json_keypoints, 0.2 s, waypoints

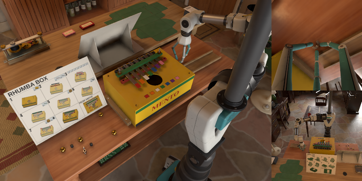R 529 -479 788, 0 0 -100, -94 -34 0, 29, tips 0 -22 198, 17 10 198, -17 10 198. Base. Camera -113 493 1759, 49 -43 -76, -66 -75 0
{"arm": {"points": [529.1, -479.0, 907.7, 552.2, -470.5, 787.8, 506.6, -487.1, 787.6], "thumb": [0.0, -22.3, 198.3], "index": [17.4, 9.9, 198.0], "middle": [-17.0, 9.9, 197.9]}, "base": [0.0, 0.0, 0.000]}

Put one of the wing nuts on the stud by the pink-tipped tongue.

{"arm": {"points": [528.9, -478.9, 893.7, 556.5, -469.3, 773.8, 502.3, -488.3, 773.6], "thumb": [0.0, -25.8, 198.9], "index": [22.2, 12.2, 199.3], "middle": [-21.8, 12.2, 199.1]}, "base": [0.1, 0.0, 0.001]}
